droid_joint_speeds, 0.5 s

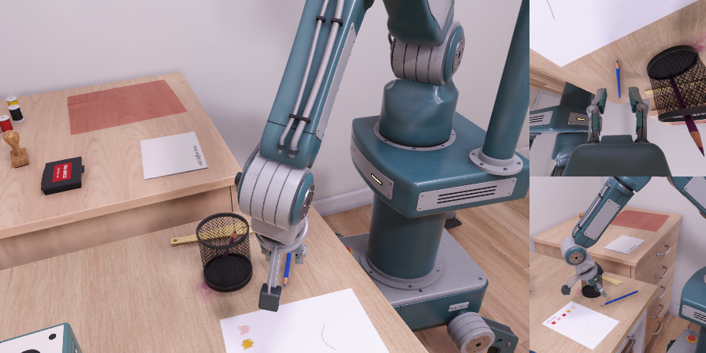R joints -43 42 100 -14 61 -17, 371 273 68, -14 -42 -90, 94 -34 1, 32. Camera 476 727 506, -15 -83 -53, -98 20 -4

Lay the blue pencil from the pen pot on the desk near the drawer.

[-0.02, -0.16, -0.10, 0.04, 0.25, -0.05, 0.55]
